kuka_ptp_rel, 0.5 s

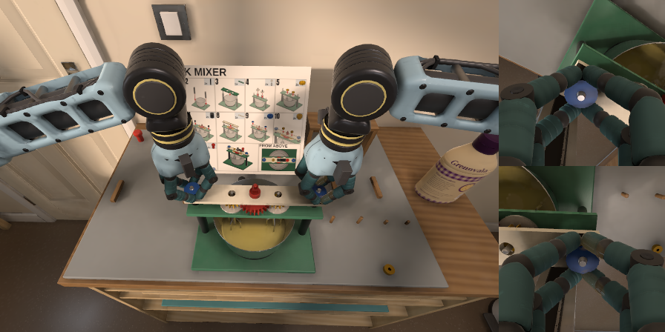R joints 107 47 -96 122 103 -89 163, 379 -129 1059, -1 0 -100, 3 -100 0, 0, tips 19 -8 130, 19 7 130, -19 8 130, -19 -7 130. L joints 88 41 -77 120 94 -101 -163, 385 109 1058, 0 0 -100, 47 -88 0, 0, tips 19 8 130, 19 -8 131, -19 -7 130, -19 7 130. Torso joints 732. Base. Head 0 50. Camera 132 0 1428, 64 0 -77, 0 -100 0

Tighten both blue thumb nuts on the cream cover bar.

R: PTP_REL {A1 0.04, A2 -0.14, A3 0.07, A4 -0.31, A5 0.10, A6 -0.12, A7 -0.16}
R: GRIP(37.2)
R: SET_thumb({thumb_x 0.9, thumb_y -18.7, thumb_z 0.7})
R: SET_index({index_x 0.0, index_y 21.2, index_z 0.6})
R: SET_middle({middle_x 0.0, middle_y 19.8, middle_z 1.6})
R: SET_ring({ring_x 0.0, ring_y -20.0, ring_z 1.1})
L: PTP_REL {A1 -0.01, A2 0.03, A3 -0.01, A4 -0.04, A5 -0.01, A6 0.02, A7 -0.06}
L: GRIP(37.0)
L: SET_thumb({thumb_x 0.2, thumb_y 19.3, thumb_z 0.1})
L: SET_index({index_x 0.0, index_y -20.2, index_z 0.9})
L: SET_middle({middle_x 0.0, middle_y -19.8, middle_z 0.6})
L: SET_ring({ring_x 0.0, ring_y 20.1, ring_z 0.5})
